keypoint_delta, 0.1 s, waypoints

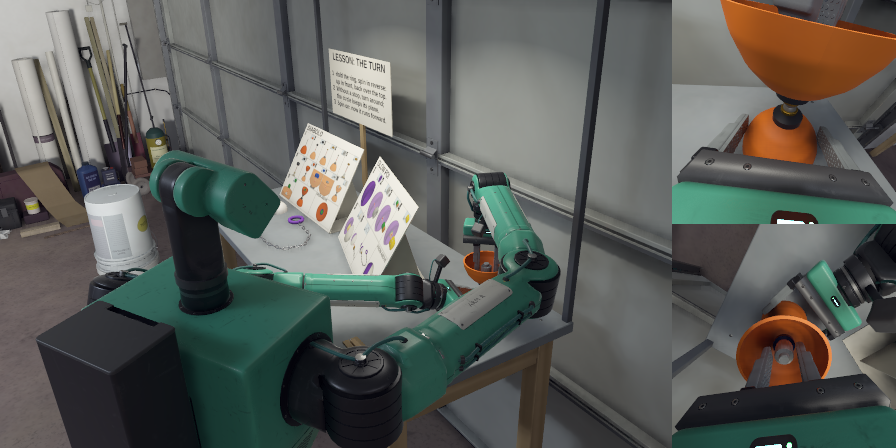R 319 733 1274, 0 100 0, -95 0 30, 34. L 314 834 1273, 91 35 21, 22 0 -97, 97. Base. Camera 871, -3 42 91, 100 7 0

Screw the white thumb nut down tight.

R500500500501500499501500500 L500501500500499506500499497 B500500500
